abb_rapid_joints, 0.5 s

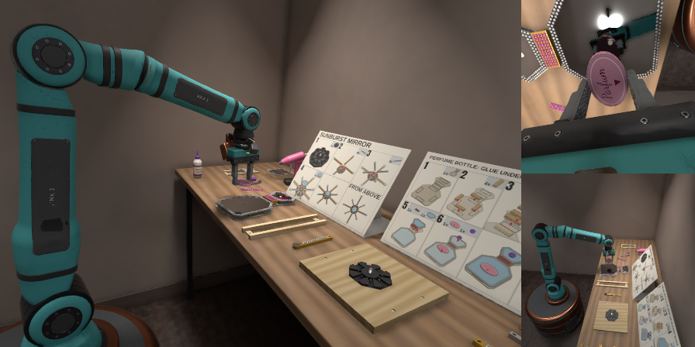R joints -5 0 108 1 71 -88, 644 49 96, 0 1 -100, -100 -5 0, 53. Base. Camera 68 -783 408, 60 76 -27, 79 -61 6
MoveAbsJ [-4.6,0.2,108.4,0.8,71.0,-88.4], vmax, fine, tool0;
g_MoveTo 52.7;
Set_base [0.0,0.0,0.0];

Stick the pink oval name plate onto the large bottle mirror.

MoveAbsJ [-1.0,0.1,111.7,0.1,68.1,-87.1], vmax, fine, tool0;
g_MoveTo 42.9;
